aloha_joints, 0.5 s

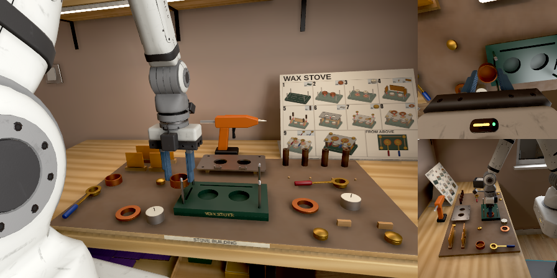R joints -7 27 128 1 25 1, 465 50 76, 0 1 -100, 8 -100 -1, 45. Torso joints 587. Base. Camera -13 -204 329, 90 33 -30, 32 -94 -6
[-0.119, 0.468, 2.230, 0.014, 0.439, 0.024, 0.41, 0.587, 0.000, 0.000, 0.000]

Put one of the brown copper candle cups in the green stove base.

[0.155, 0.494, 2.182, -0.012, 0.462, -0.276, 0.32, 0.587, 0.000, 0.000, 0.000]
